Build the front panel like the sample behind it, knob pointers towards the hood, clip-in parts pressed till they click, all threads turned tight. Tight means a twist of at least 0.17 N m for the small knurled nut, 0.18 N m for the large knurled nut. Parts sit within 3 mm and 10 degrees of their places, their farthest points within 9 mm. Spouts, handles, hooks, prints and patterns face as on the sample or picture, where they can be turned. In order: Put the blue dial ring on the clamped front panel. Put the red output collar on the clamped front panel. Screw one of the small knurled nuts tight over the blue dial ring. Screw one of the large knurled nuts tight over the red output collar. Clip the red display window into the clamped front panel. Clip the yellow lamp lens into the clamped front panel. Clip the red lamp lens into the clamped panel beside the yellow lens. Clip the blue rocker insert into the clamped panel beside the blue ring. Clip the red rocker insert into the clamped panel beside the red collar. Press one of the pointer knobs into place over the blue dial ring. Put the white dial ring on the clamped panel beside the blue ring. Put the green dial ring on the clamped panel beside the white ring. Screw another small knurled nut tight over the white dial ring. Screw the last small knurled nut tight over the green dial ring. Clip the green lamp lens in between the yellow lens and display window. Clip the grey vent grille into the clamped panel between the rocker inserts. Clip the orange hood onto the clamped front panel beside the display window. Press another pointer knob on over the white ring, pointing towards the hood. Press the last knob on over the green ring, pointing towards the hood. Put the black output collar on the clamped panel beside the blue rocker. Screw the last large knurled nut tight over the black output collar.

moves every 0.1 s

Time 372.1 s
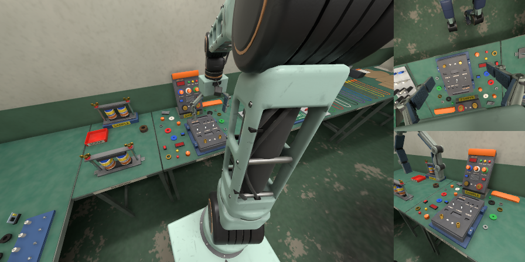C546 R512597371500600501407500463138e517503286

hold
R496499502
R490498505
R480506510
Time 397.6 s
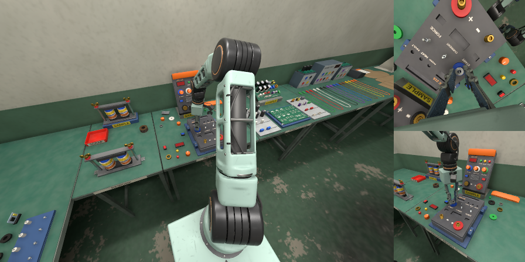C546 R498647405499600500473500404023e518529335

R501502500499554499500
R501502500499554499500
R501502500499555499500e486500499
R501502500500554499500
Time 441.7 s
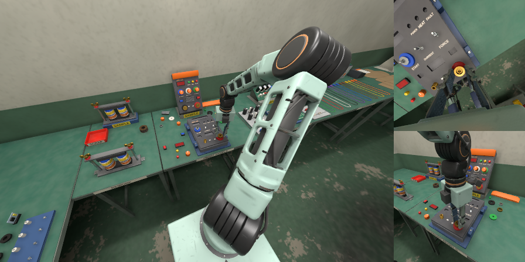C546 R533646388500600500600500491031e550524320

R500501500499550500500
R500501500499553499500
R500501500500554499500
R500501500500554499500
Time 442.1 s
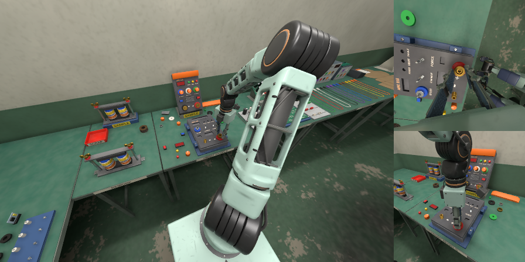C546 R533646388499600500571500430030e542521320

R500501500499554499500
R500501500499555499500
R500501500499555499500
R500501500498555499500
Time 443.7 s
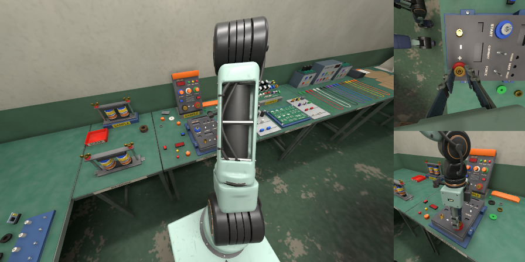C546 R533646388499600501451499587030e515519324

R502502500499555499500
R502502500499554499500
R502502500499555498500
R503502500499555498500
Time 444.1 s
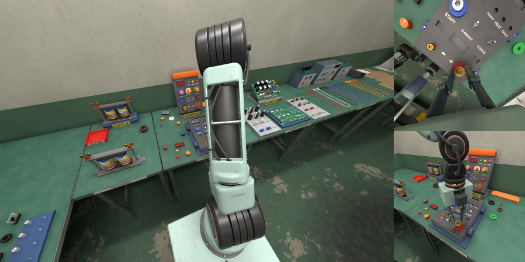C546 R533646388500600501532499595030e508521325

R503502500499554499500
R503502500499555499500
R503502500499555499500
R503502499499554499500
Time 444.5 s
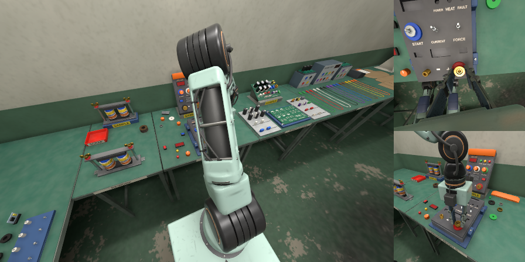C546 R533646388500600500592500540030e500524327

R503502499499552499500
R503501499499547499500
R502501499500529499500
R502501499500510499500
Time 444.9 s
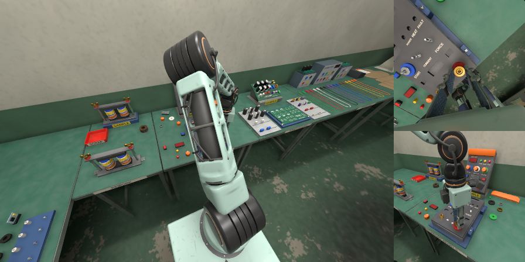C546 R533647388499600500597501477030e493527328

hold
hold
R502501499499497499510
R502501499499492499500
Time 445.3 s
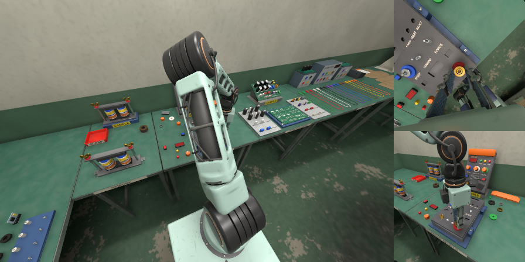C546 R533647388500600500597500477032e493527328

R502502499500476500500
R500501500500459501500
R500500500500449501500
R500500500500446500500
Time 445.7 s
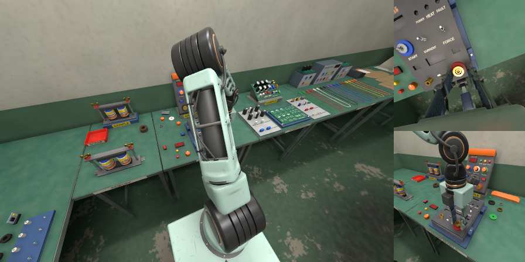C546 R533647388500600500595500531040e499524327

R499500499500447500500
R499500500500447501500
R500500500500445501500
R500500500500445501500
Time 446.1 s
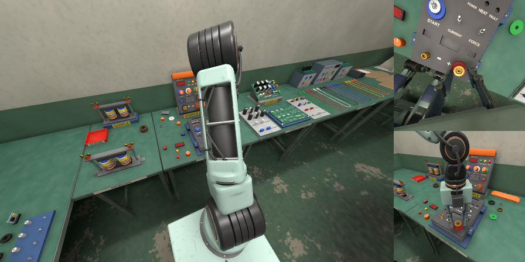C546 R533647388500600500541500591040e506522326

R500500500500446501500
R500499500500446501500
R500500500500447500500
R500500500500446500500
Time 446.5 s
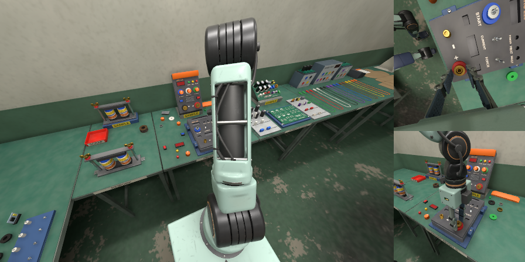C546 R533647388500600500461500592040e513520325

R500500500500446501500
R500500500500446501500
R500500500500445501500
R499500500500445501500
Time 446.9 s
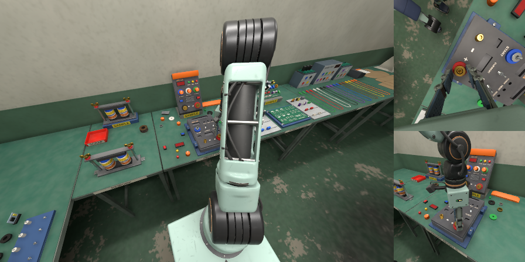C546 R533647388500600500406500533040e520519324

R500500500500446501500
R500500500500446501500
R500500500500445501500
R500500500500446501500
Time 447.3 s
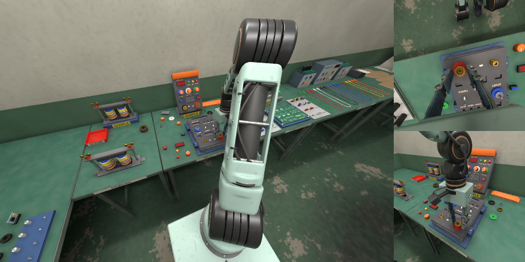C546 R533647388500600500412500452040e527519323

R500500500500446500500
R500500500501446500500
R499500500501446501500
R500500500500446501500
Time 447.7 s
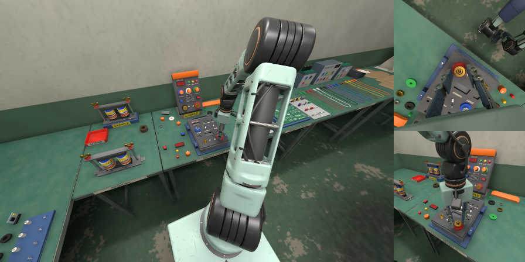C546 R533647388500600500476500403040e534520322

R500500500500446501500e520504498
R500500500500445501500
R500500500500445501500
R499500500501445500500
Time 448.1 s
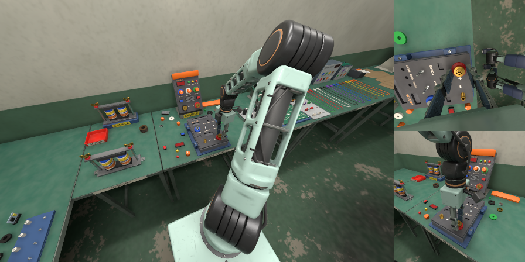C546 R533647388500600499555500417040e542521321

R500499500501445500500
R500500500500446501500
R500500501500449501500
R500500500501454501500e520508498
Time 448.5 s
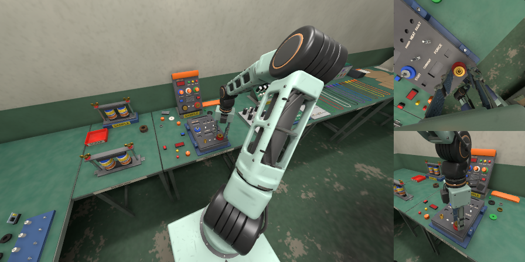C546 R533647388500600500599500483040e549524320

R500500499500472500500
R500500500500491500500
hold
hold
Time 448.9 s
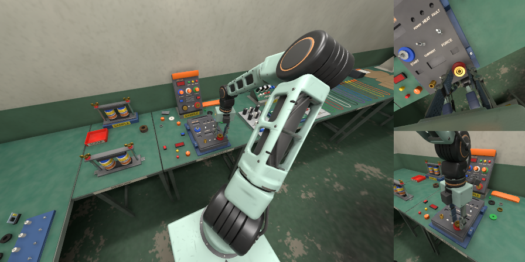C546 R533647388500600500600500509040e553525320

R501500500500503500482
R500500500500508500500
R500500500500524500500
R500501500500541500500
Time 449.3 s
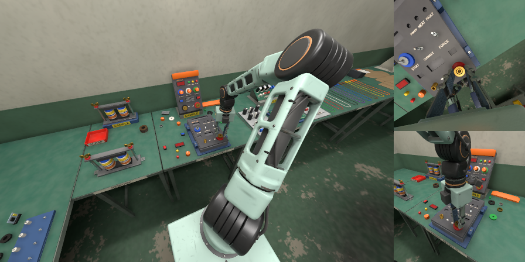C546 R533647388500600500600500491030e551524320

R500501500499550499500
R500501500499553499500
R500501500499554499500
R500501500500555499490
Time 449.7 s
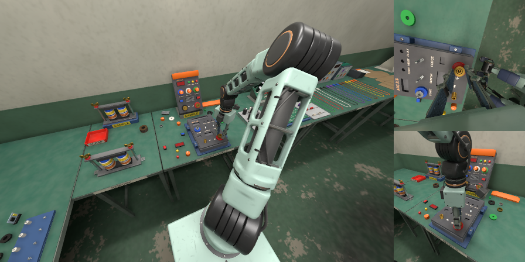C546 R533647388500600500564500423030e544522321

R500501500499555499500
R500501500499554499500
R500501500499554499500
R500501500499555499500
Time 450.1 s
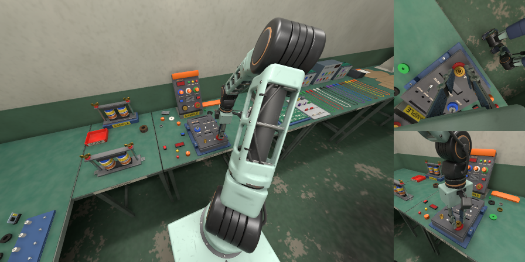C546 R533647388500600500486500401030e536520321

R500501500499554499500e487500503
R500501500499554499500
R500502501499554500500
R500502501499554500500
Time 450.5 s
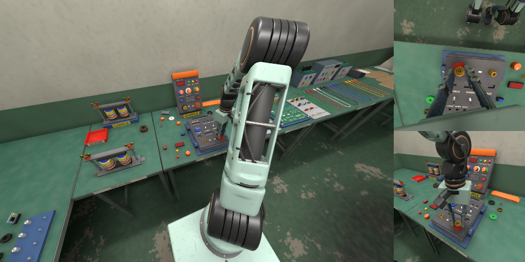C546 R533646388500600500417500444030e530519322

R500502501499555499500
R501502501500555499500
R501502501500554499500
R501502501500554499500
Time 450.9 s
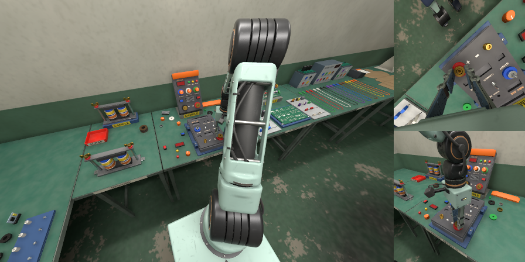C546 R533647388499600500403499522030e523519323

R501502501500555499500
R502502501499555498500
R502502501499554498500
R502502500499554498500
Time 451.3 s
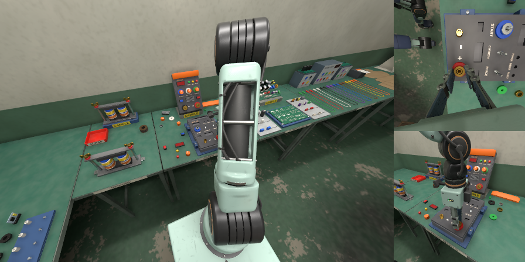C546 R533647388499600500451499587030e516519324

R502502500500555498500
R502502500499555498500
R503502500499554499500
R503502500499555499500
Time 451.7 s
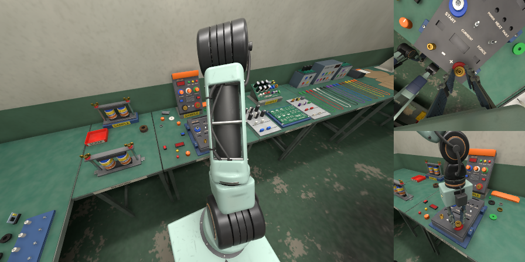C546 R533647388499600501532499595030e509521325

R503502500499555499500
R503502500499554499500
R503502499499555499500e484507504
R503502499499554499500
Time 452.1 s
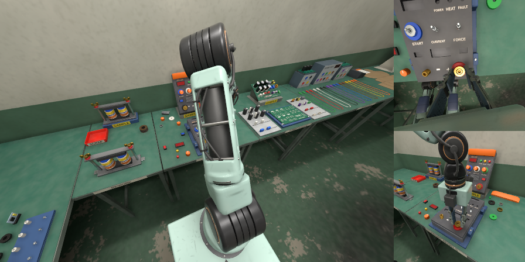C546 R533647388499600501591500541030e501523327

R503502499499553499500
R503502499499547499500
R502501499499528499500
R502501499499509499500
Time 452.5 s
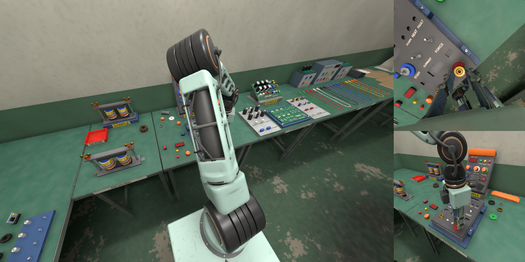C546 R533647388499600501597501477030e495526328

hold
R502501499499500499500
hold
R502501499499499499511
R502501499499497499500
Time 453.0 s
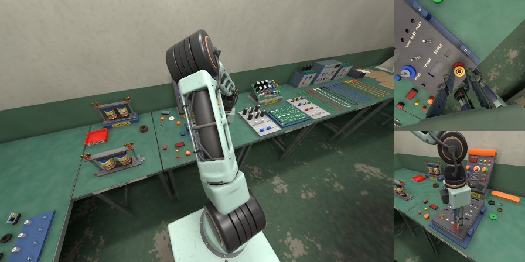C546 R533647388499600501597501476032e495526328

R502501499499492499500
R500501500500476500500
R499501500500459500500
R500500499500450500500
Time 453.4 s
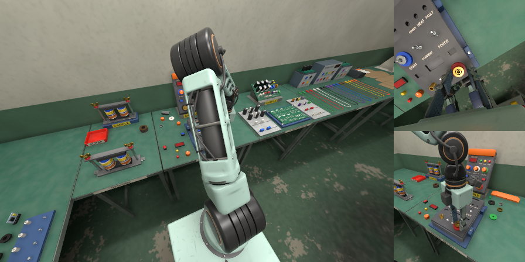C546 R533647388500600500599500511041e498525327

R500500499500447501500
R500500500500445501500
R500500500500445501500
R499500501500446501500
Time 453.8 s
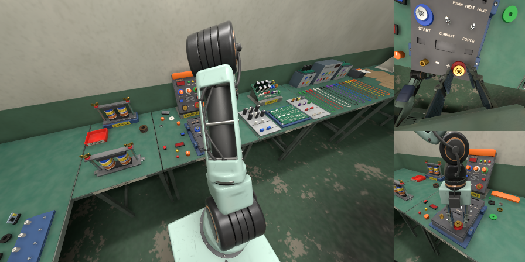C546 R533647388500600500560500580041e506522326

R500500500500446500500
R500500500500446500500
R500500500500445501500
R500500500500445501500
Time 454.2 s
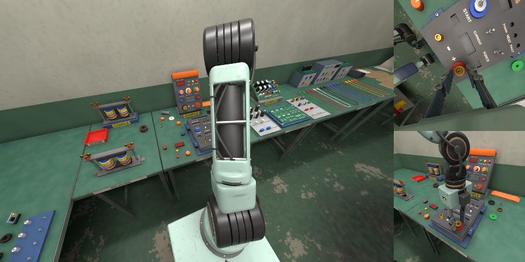C546 R533647388500600500481500598041e513520325

R500500500500445501500
R499500500500445501500
R500500500500447501500
R500499500500446501500
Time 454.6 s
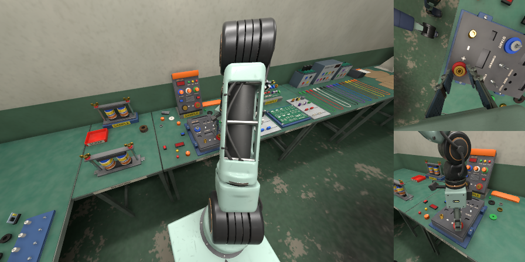C546 R533647388500600500414500552041e520519324

R500500500500446501500
R500500500500446500500
R500500500500447500500
R499500500500446501500
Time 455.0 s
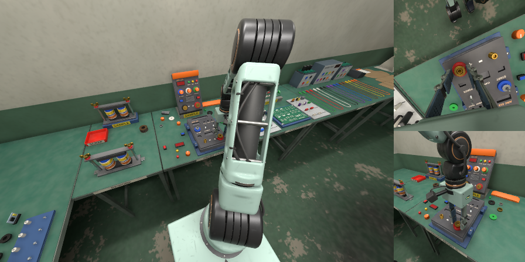C546 R533647388500600500404500472041e526519323

R500500500500445501500
R500500500500446501500
R500500500500446501500
R500500500501445501500
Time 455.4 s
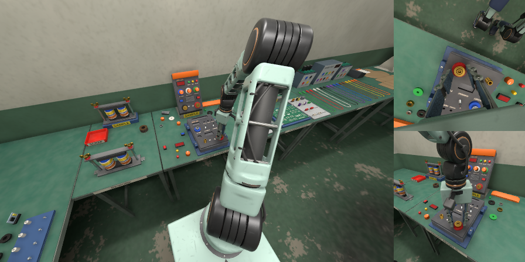C546 R533647388500600499456500410041e533520322

R500500500501445501500
R500500500500446501500e520504498
R500500500500446500500
R500500500501446500500
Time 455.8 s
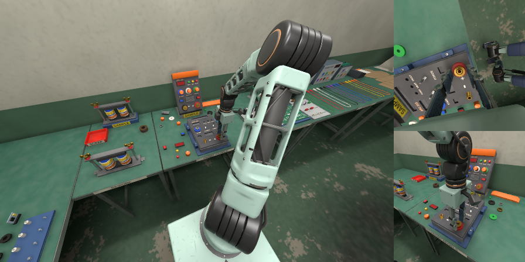C546 R533647388500600500537500407041e541521321

R499500500501446501500
R500500500500446501500
R500500500500447501500
R500500500500449500500
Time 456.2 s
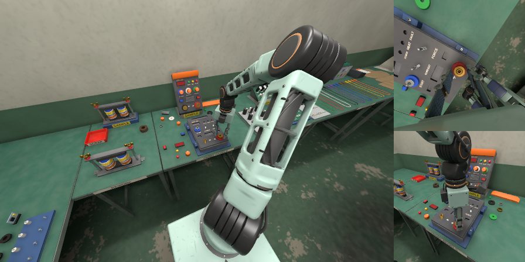C546 R533647388500600500594500465041e549524320

R500500500501454500500
R500500500500471501500
R500500500
R500500501500499500500
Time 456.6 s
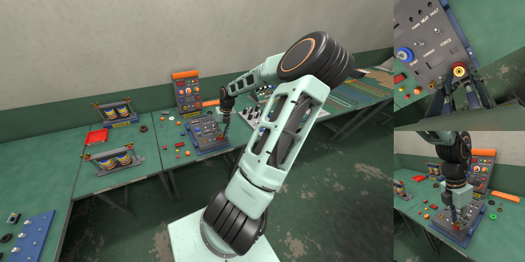C546 R533647388500600500600500509041e553526320

hold
R500500500500501500481
R500500500500503500500
R500500500500507500500
